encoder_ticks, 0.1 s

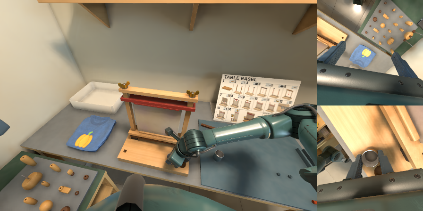R joints 68 48 -106 125 -135 58 41, 353 -113 70, 23 25 -94, 74 -67 0, 37. L joints 126 73 -85 124 -57 115 -121, 290 300 440, 0 0 -100, 0 100 0, 110. Torso joints 432. Base. Camera 112 -14 607, 74 -13 -66, -17 -99 0
2825,2593,847,3466,512,2706,2519,37,3477,2881,1079,3459,1396,3357,669,110,432,0,0,2048

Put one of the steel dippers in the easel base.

2809,2590,843,3450,496,2694,2518,32,3477,2881,1079,3459,1396,3357,669,110,432,0,0,2048
